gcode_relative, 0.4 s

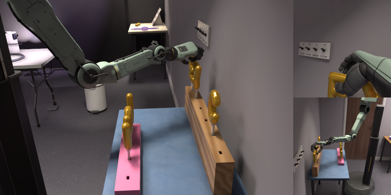R 533 642 312, 18 73 -66, 81 27 52, 41, tips 20 26 149, 31 85 150, 8 86 150, -13 49 79. Base. Camera 701 -693 670, -27 88 -39, 96 28 -4

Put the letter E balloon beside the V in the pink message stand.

G91 G1 X1.9 Y5.4 Z-6.0 A0.0 B0.0 C0.0 S28.8
M100 (thumb) 0.2 4.4 0.1
M100 (index) 0.0 -6.7 0.0
M100 (middle) 0.0 -6.7 0.0
